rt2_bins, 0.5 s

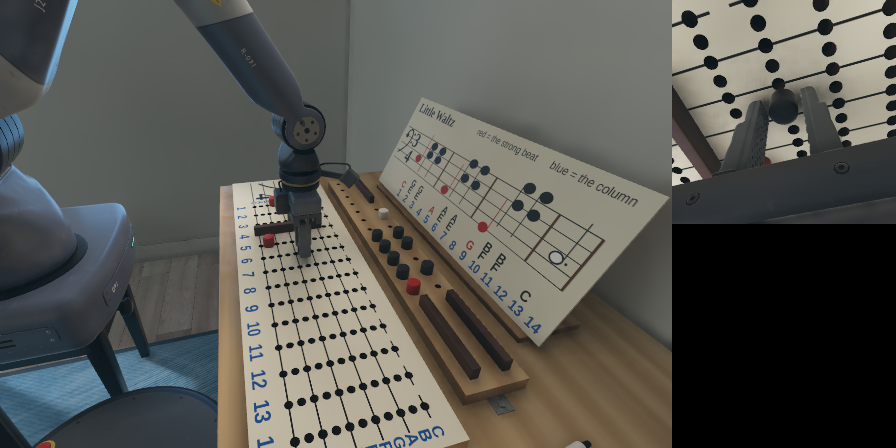R 459 60 17, 0 0 -100, -1 -100 0, 30. Base. Camera 359 -481 383, 25 83 -50, 96 -28 1

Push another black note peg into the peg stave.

0 165 129 153 128 128 128 186 128 128 128
